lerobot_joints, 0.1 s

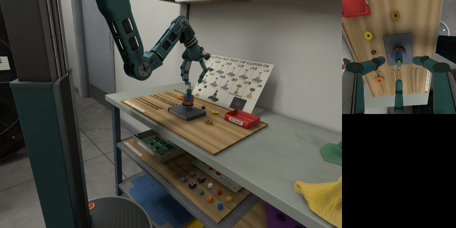R joints -31 16 120 -23 -101 -155, 436 167 185, 0 0 -100, -100 9 0, 72, tips 0 -45 152, 38 22 152, -38 22 153. Torso joints 760. Base. Camera 153 -738 398, 20 90 -38, 98 -19 6
{"j1.pos": -31.2, "j2.pos": 15.6, "j3.pos": 119.8, "j4.pos": -22.8, "j5.pos": -100.5, "j6.pos": -154.8, "grip.pos": 48, "thumb_x.pos": 0.0, "thumb_y.pos": -44.5, "thumb_z.pos": 152.4, "index_x.pos": 38.1, "index_y.pos": 22.0, "index_z.pos": 152.3, "middle_x.pos": -37.9, "middle_y.pos": 21.9, "middle_z.pos": 152.7, "t1.pos": 759.8, "forward.pos": 0.0, "left.pos": 0.0, "turn_left.pos": 0.0}

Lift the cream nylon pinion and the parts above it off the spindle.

{"j1.pos": -31.2, "j2.pos": 12.7, "j3.pos": 116.4, "j4.pos": -22.4, "j5.pos": -94.6, "j6.pos": -152.4, "grip.pos": 48, "thumb_x.pos": 0.0, "thumb_y.pos": -44.8, "thumb_z.pos": 152.4, "index_x.pos": 38.4, "index_y.pos": 22.0, "index_z.pos": 152.3, "middle_x.pos": -38.1, "middle_y.pos": 21.8, "middle_z.pos": 152.7, "t1.pos": 759.8, "forward.pos": 0.2, "left.pos": 0.0, "turn_left.pos": 0.0}
